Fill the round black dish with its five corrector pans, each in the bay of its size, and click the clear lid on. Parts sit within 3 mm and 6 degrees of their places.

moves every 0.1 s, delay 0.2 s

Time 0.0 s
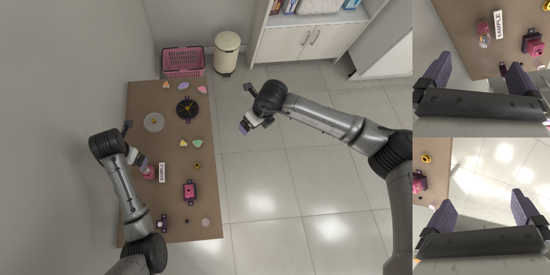C569 R544666327496600501582503556094e611608279 L432678298503600501594498467094e458657224 E495569

hold
R499503494499497504500 L500502494501502501500
R497507485498491510500 L501504484503506502500
R495514468498484519500 L503507468505510501500
R492519453498479529500 L506509454509512500500e504507439
R491520441499479537500 L510510445512511498500e509502426
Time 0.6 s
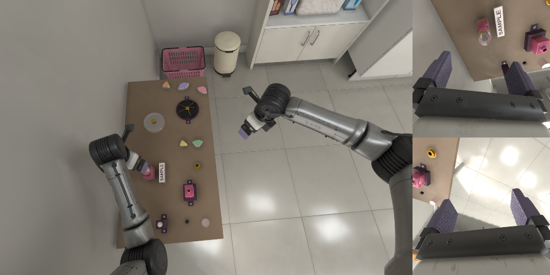C569 R543668323486599498576512563094e613609277 L433679293501600504592501462094e458658220 E495569

R491518435502483541500 L512508444514507495500e504496418
R494514437506492540500 L513505448516503493500e502488418
R497511441509500536500 L513503451516500492500e501481419
R502509448510506528500 L513502456514499491500e499476426
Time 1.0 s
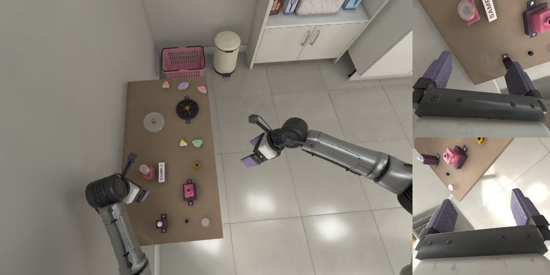C569 R539676298440579490542542581094e627614259 L437683272507597522587505450094e460659191 E495569

R505507461509510518500 L511501465512498492500e502476442
R505506471508511511500e513497467 L508500473510497494500e506477454
R506505475508511509500e510498471 L509500477510497495500e501477459
R507505475507512507500e507503463 L509500477510497494500e494474458
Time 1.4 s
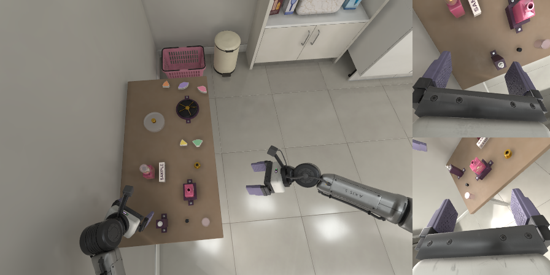C569 R540679279416554506534544583094e637616236 L442683254517590541588504453094e460650161 E495569

R508507473507513502500e505503460 L508499474510496494500e497471460
R510508474507515498500e504501460 L508499474510496494500
R512508475507516496500e501502456 L510499475510495494500
R512508473507516495500e497504447 L509499475510495494500
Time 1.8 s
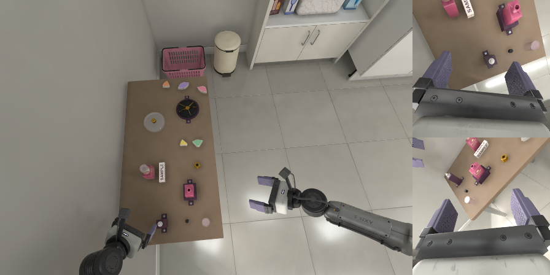C569 R543682268416546527546538580094e641616221 L445683244522581554591504458094e460639143 E495569

R518512465508519487500e500497453 L508498476510495494500
R526515459507522478500e502491463 L507498478510496494500
R526513462505519476500e502491476 L505499486506497496500
R519509471502513480500
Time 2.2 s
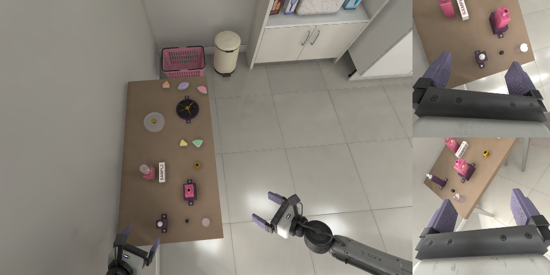C569 R550686255434553553570521568094e641616202 L449682234524570567594501465094e461625130 E495569

R510505486501507488500 L500500502501500500500
R504502495
L500500500
R500500500
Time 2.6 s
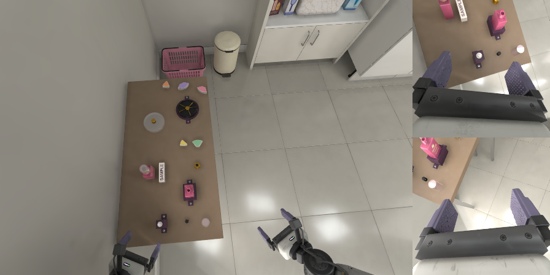C569 R557689245458564564583500555094e641614195 L450682231525567570594500467094e459620126 E495569

hold
B502500504
B506500512
B511500522
B517500531
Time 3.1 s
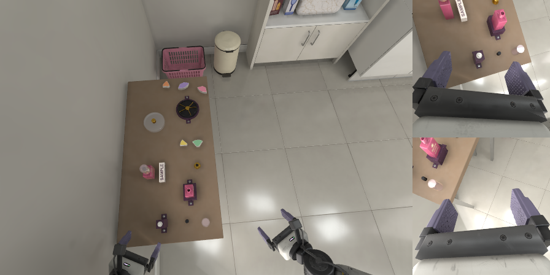C569 R557689245458564564583500556094e641614195 L450682231524567570594500467094e459620126 E495569

B522499540
B526498549
B530497556
B535496563
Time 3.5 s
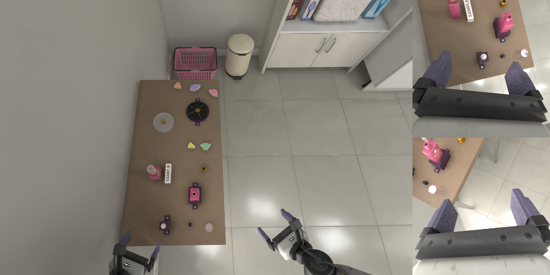C569 R555687247456564563582500557094e640611199 L448680231523567571595500469094e460618126 E495569

B539494569
B542491575
B543488578
B545485581
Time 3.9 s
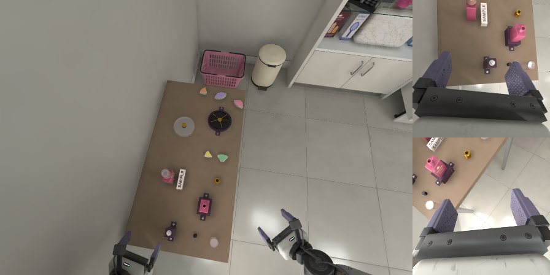C569 R551683249456564563582500557094e636608201 L444676233523567571595500469094e456614128 E495569

B545481583
B545478585
B544476584
B541474582
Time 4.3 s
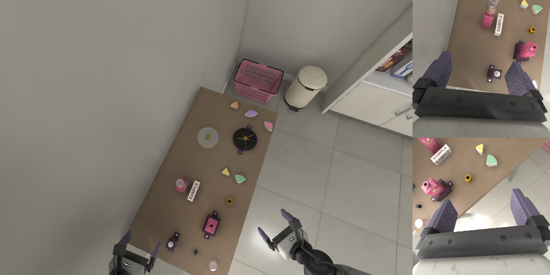C569 R558689245456564562581500558094e644613198 L451682228522567571595500470094e464620123 E495569

B537472579
B534472576
B530473571
B525473565
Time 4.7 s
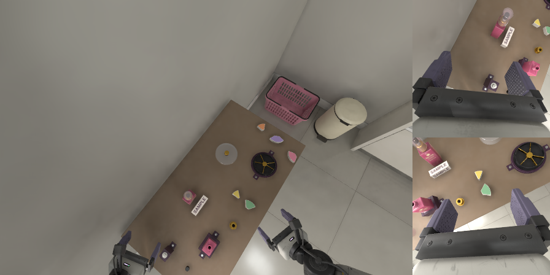C569 R554686246456564563582500558094e639610198 L447678229523567571595500470094e459617124 E495569

B521475558
B518478552
B514481544
B510485535
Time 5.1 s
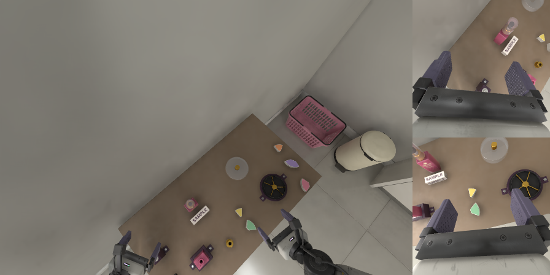C569 R556688246456565562582500558094e641613198 L449681229523567571595500470094e461619124 E495569

B507489525
B504493516
hold
hold
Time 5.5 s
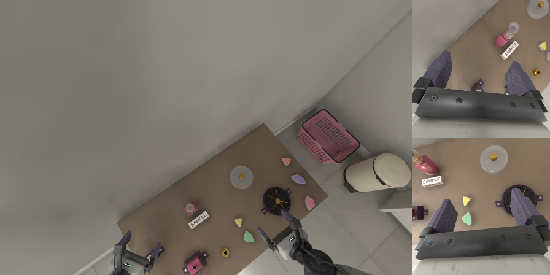C569 R558689243457564563582500557094e643613194 L451682228524567571595500468094e462620123 E495569

hold
hold
hold
E492500
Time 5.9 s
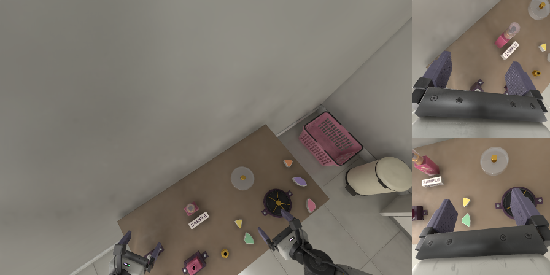C569 R557691244457564564583500556094e641615194 L450683230524567570594500467094e459622125 E495569

E468500
E435500
E406500
E392500
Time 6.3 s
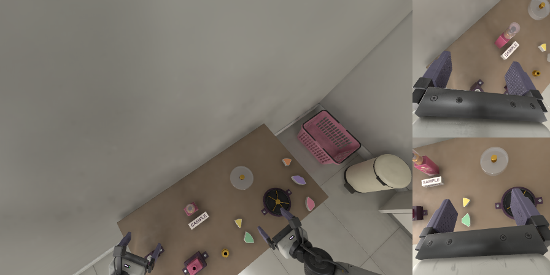C569 R557691245456564563582500557094e642615196 L450683229523567571595500469094e461622124 E493569

E398500
E424500
hold
hold
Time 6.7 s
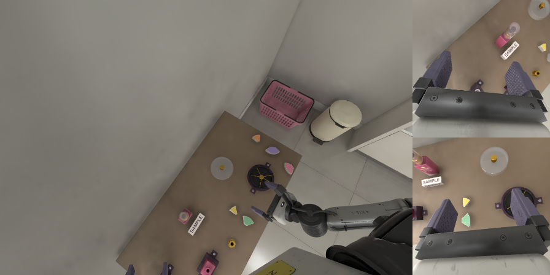C568 R550689267437564543556500583094e647613252 L456682213496567574600500505094e504620119 E470569

hold
hold
hold
hold
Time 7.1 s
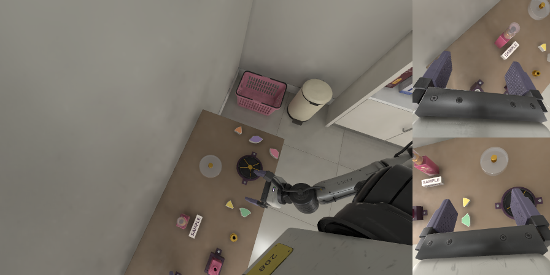C569 R541689275429564529538500593094e638613281 L460682204481567572597500526094e527620122 E461569

hold
R496500497500495500495
R491502492500489500485
R485509488500482499500
R482518484500477499479
R481523483500474499500
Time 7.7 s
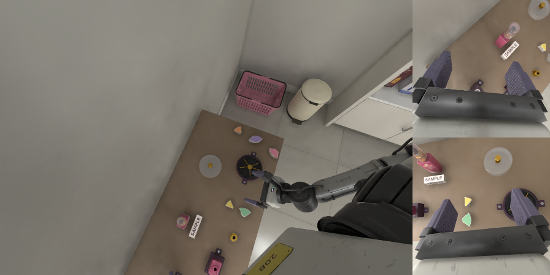C569 R539689274427564523530500595090e637614283 L460682204481567572597500526094e527620122 E461569

R482524483499473499487
R483524485500473499500
R484525485500473499493
R486526485500473499500
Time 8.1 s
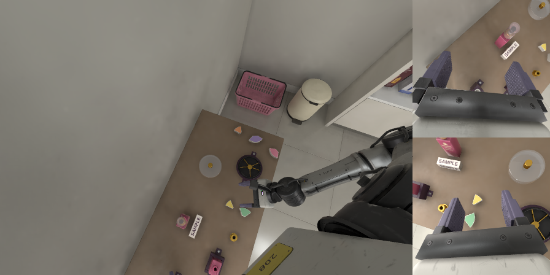C569 R531698267425565496495500600060e628620292 L460682204481567572597500526094e527620122 E461569

R487527486500473499500
R489528487500473498500
R491528489500473498500
R495523494501479499500
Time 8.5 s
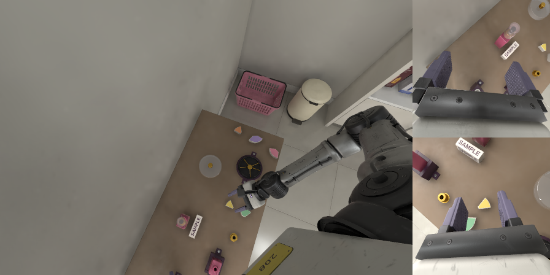C569 R525709261432566468457499590053e610625307 L460682204481567572597500526094e527620122 E461569

R498518497500485499500
R501513497500492499500
R500509499
R501505499
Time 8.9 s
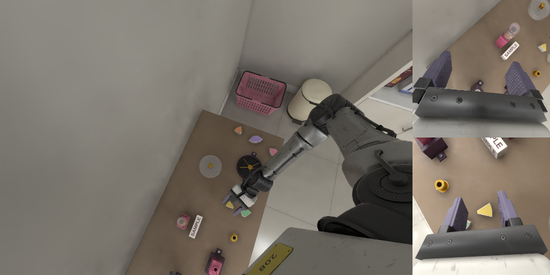C569 R523719257446567450432500573053e590627317 L460682204481567572597500526094e527620122 E461569

hold
hold
hold
R500506500500500500497
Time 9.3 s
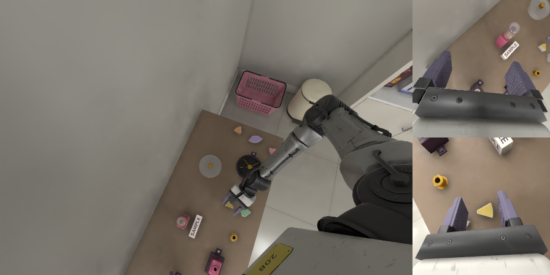C569 R523721257447567448430500571053e588629316 L460682204481567572597500526094e527620122 E461569

R500513501
R500515501500501500500
R501512500
R501508500
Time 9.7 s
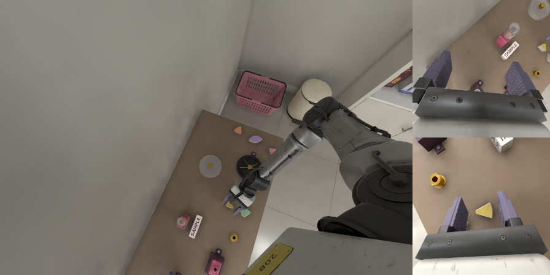C569 R523724257447567448430500571053e588630315 L460682204481567572597500526094e527620122 E461569

R500505500500500500478
hold
hold
hold
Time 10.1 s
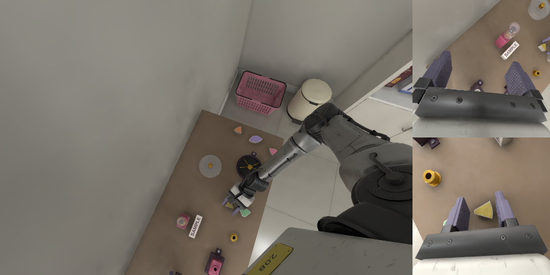C569 R523728258447567449431500572042e589633312 L460682204481567572597500526094e527620122 E461569

R500499500
R500496500
R500492500500501500500
R500489502500505500500
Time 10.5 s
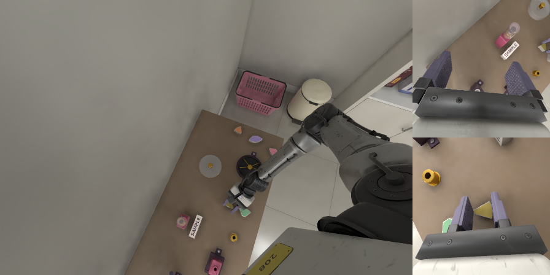C569 R523728258447567449431500572033e589633312 L460682204481567572597500526094e527620122 E461569

R500488503500511500500
R503486507500519500500
R506484512500526500500
R510485518500529500500
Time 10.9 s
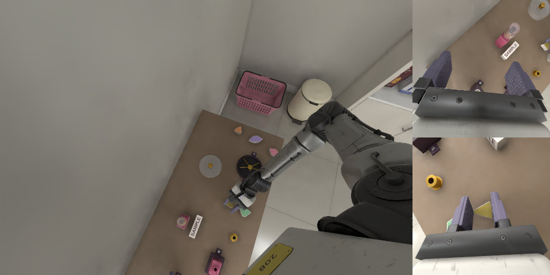C569 R523723258443568453436500577033e593631312 L460682204481567572597500526094e527620122 E461569

R512488522500529501500
R513491523500529501500
R515493523500530500500
R515495523501530500500
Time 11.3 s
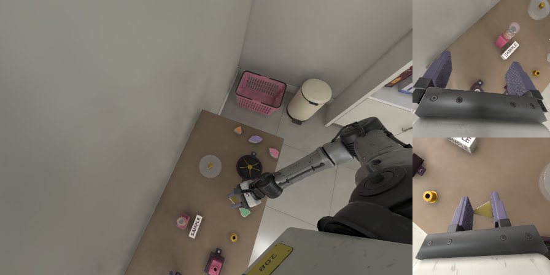C569 R526717265430567478470500595033e614630297 L460682204481567572597500526094e527620122 E461569

R516497524501530500500e525503435
R516497524500530500500e518504434
R517498524500530500500
R517499524501529500500
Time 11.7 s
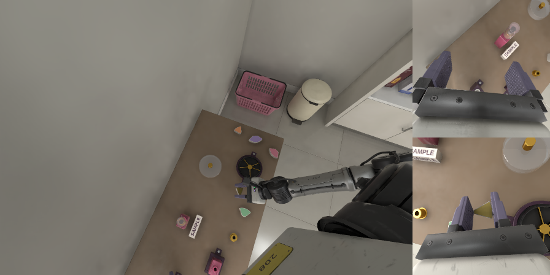C569 R532715275427567509512500599033e628631273 L460682204481567572597500526094e527620122 E461569

R517499523501530500500
R518500523500530500500
R519501522500530500500
R519502522500530500500
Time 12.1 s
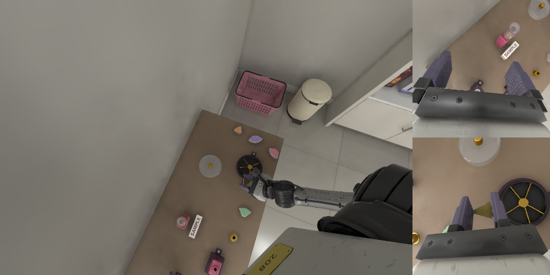C569 R539714285437567538552500586033e630633248 L460682204481567572597500526094e527620122 E461569

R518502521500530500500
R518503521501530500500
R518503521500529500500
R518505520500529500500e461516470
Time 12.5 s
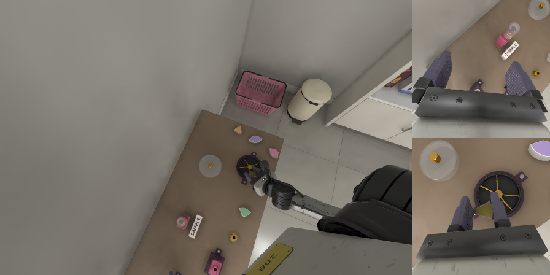C569 R547714294458568561583501556033e622636229 L460682204481567572597500526094e527620122 E461569

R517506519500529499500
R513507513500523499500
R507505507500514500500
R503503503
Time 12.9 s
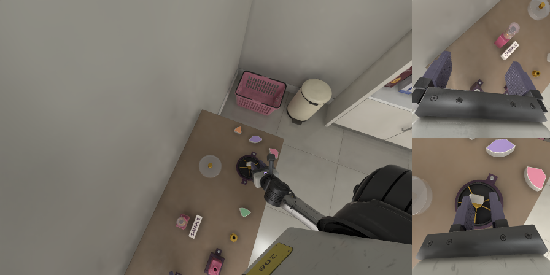C569 R555716303487568573598500518028e607643217 L460682204481567572597500526094e527620122 E461569

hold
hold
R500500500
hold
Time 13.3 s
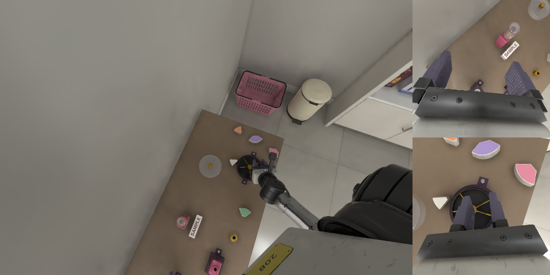C569 R557718305496568574600500506028e602645215 L460682204481567572597500526094e527620122 E461569

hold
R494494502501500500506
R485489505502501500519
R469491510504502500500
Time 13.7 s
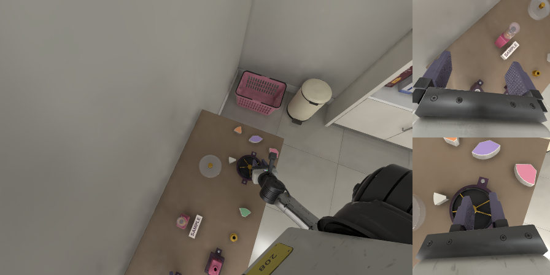C569 R557718305496568574600500506028e602645215 L460682204481567572597500526094e527620122 E461569

R457496514505502500525
R451502516505502501500
R454507515505502500500
R465511511504501500500
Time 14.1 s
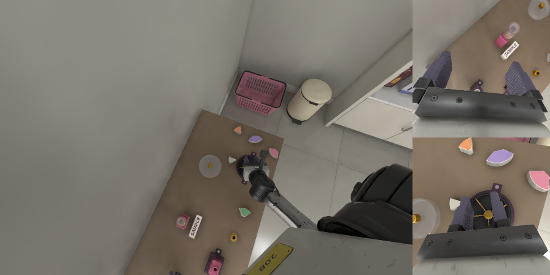C569 R545714309497564577600500504037e593649216 L460682204481567572597500526094e527620122 E461569

R478512506
R492512503501500500500
R498509501
R500505500
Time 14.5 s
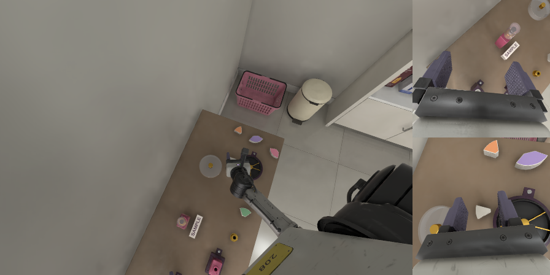C569 R530718314499559580600500502053e578654220 L460681204481567572597500526094e527620122 E461569

hold
hold
R500500500
R500501499500500500490
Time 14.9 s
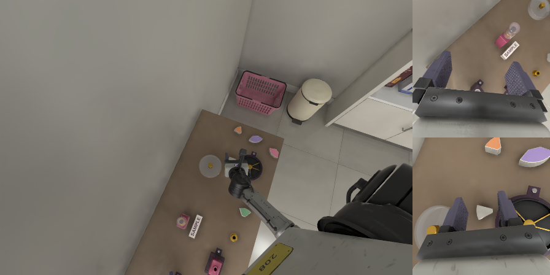C569 R530721314499559581600500502053e576655221 L460682204481567572597500526094e527620122 E461569

R500506500
R500512500500500500489
R500513501
R500512500500500500493e493502502
R500509500
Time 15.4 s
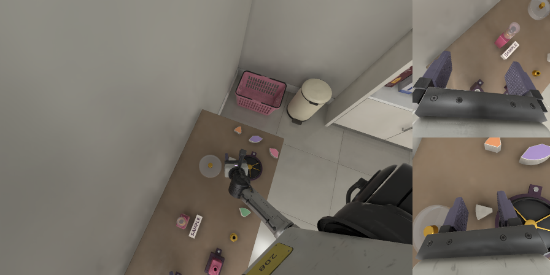C569 R530723314499559581600500502048e575655222 L460682204481567572597500526094e527620122 E461569

R499506499500500500485
R500503500
hold
hold
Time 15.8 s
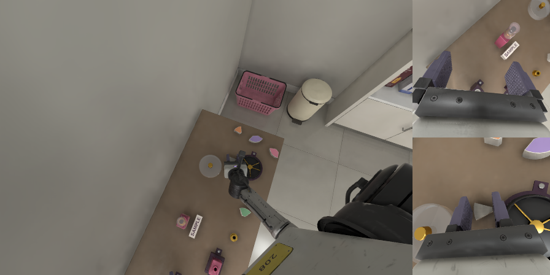C569 R530727314499559581600500502034e573656223 L460681204481567572597500526094e527620122 E461569

R500500500500500500492
R500497500
R500493500
R500488500
R500485500499499500500
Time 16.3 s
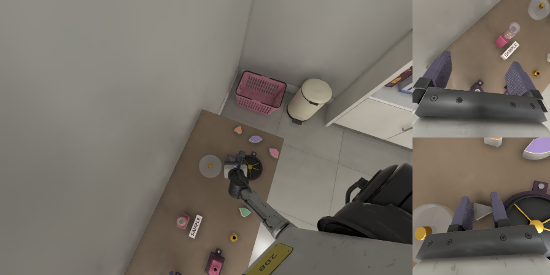C569 R530726314499559581600500502033e573656222 L460681204481567572597500526094e527620122 E461569

R500486498495497500500
R499489496491494499500
R494489489485490499500
R489490481479486498500
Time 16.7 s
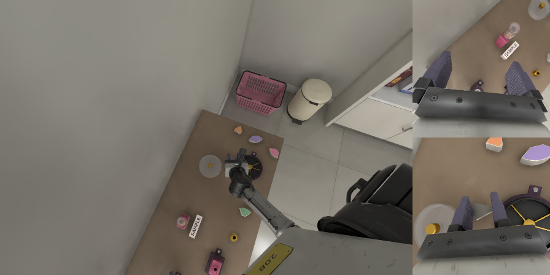C569 R529721313496562578600500505033e577655221 L460681204481567572597500526094e527620122 E461569

R487493474475484496500
R487497472475484494500
R487500472476484493500
R487501472476484492500e504503527
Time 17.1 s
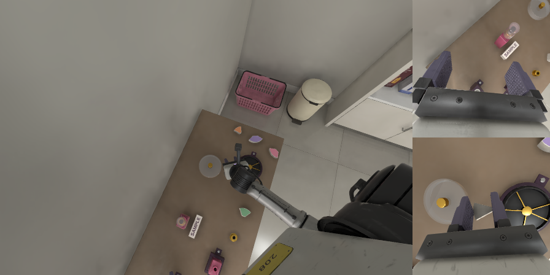C569 R525717305487583554597500524033e590654229 L460681204481567572597500526094e527620122 E461569

R488502472477484490500e496504524
R488503472477484489500e489506523
R489504472478484487500e488506530
R490505473479484486500e486506535
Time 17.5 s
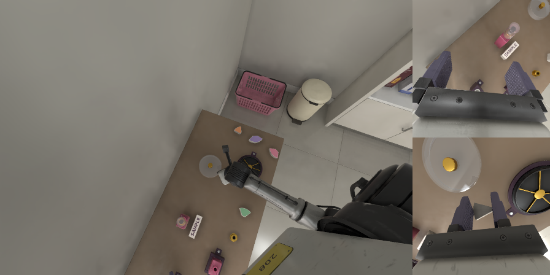C569 R520718293489597521588500547033e593655239 L460682204481567572597500526094e527620122 E461569

R491506474480484485500e482505537
R491507474481485484500e478504542
R491508475482485482500e474502546
R493509477483485481500e468500546
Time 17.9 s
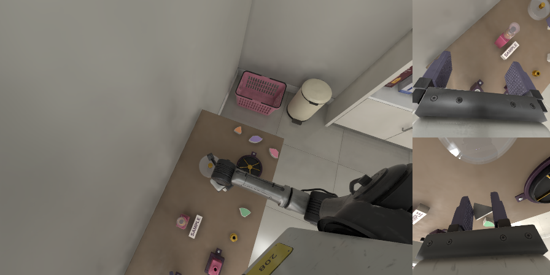C569 R516720281508599490575500566033e587657253 L460682204481567572597500526094e527620122 E461569

R494512479484485480500e461498541
R495514482486485480500e456497535
R497513489489488484500e461496526
R498511496493492489500e470496517
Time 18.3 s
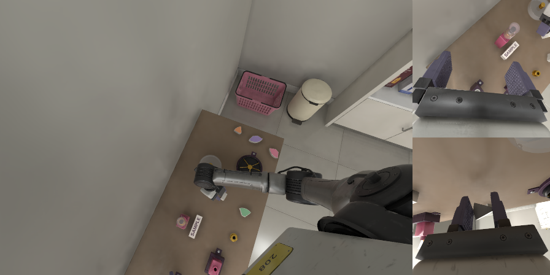C569 R513724271539588473558500582033e574658271 L460682204481567572597500526094e527620122 E461569

R500509500497496494500e482497511
R500508500e491498507
R500505500e496498506
R500503501e497498505
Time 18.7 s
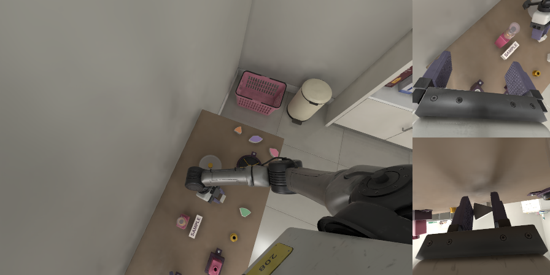C569 R513729269554579470549500587033e561656279 L460681204481567572597500526094e527620122 E461569

Re498499503
hold
R500500500
hold
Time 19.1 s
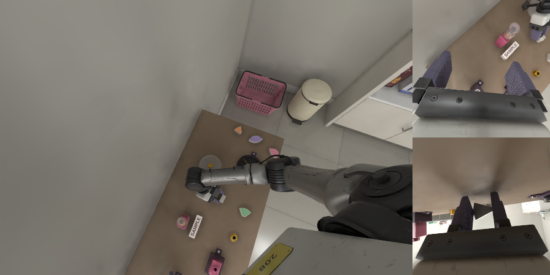C569 R513730269554579470549500587033e560655281 L460682204481567572597500526094e527620122 E461569

R500500500500500500523
hold
hold
hold
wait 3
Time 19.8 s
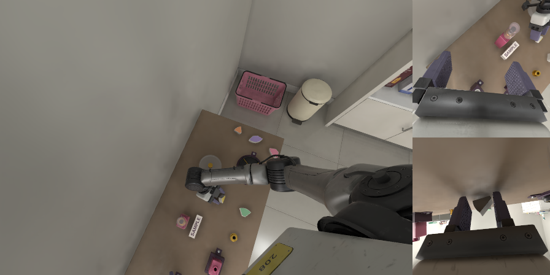C569 R513730269554579470549500587044e560655281 L460682204481567572597500526094e527620122 E461569

hold
R500499500500500500504
R500494500e502498507
R500488500501500501500e505495513
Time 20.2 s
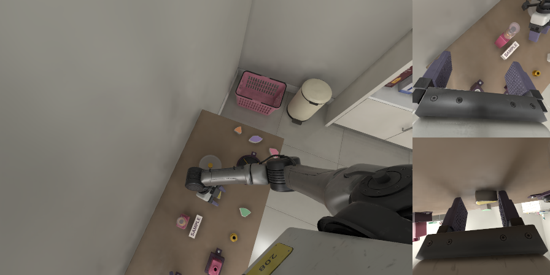C569 R513730269554579470549500587059e560655281 L460682204481567572597500526094e527620122 E461569

R499489501503500505500e512496512
R499494501506500511500
R498496501509500517500
R497495502512500523500
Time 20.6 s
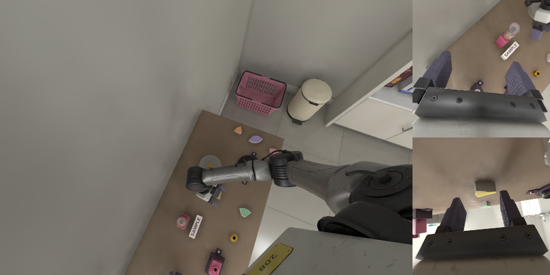C569 R512726269549583473549500587060e563654284 L460682204481567572597500526094e527620122 E461569

R496494503514500526500
R497493502515500526500
R497492501515500526500
R497492501514500526500
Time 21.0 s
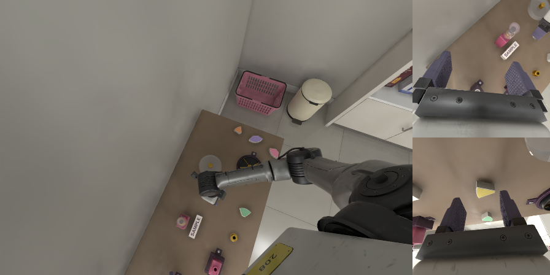C569 R511724270519598489549500587060e577652286 L460681204481567572597500526094e527620122 E461569

R498492501514500526500e536493489
R498491501514500526497
R499491500515500526497
R500492501515500526500
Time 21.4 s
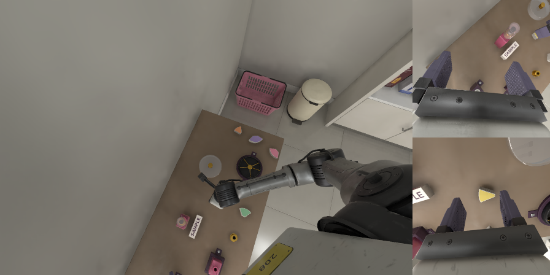C569 R510720270481598510549500587060e592649284 L460681204481567572597500526094e527620122 E461569

R502494500515500526500
R503495499515500526500
R503497498513500523500e522498459
R502499498511500520500
